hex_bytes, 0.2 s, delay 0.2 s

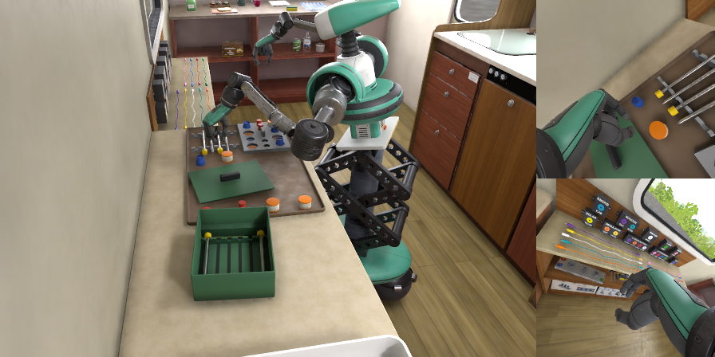R -25 600 1945, 0 100 0, -97 0 26, 30, tips 15 25 124, 24 69 125, 7 69 125, -10 40 66, -21 39 60. L -173 668 1299, 12 99 0, 98 -12 16, 5, tips 15 -33 125, 16 -61 126, 6 -44 74, -10 -40 66, -22 -39 60. Base. Camera 779, 0 54 84, 100 0 0

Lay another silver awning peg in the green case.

800800800800800800B0B800800800800800800800800800800800800800800800A577A3872874803807F37800800800800800800800800800800800800800800800800800800
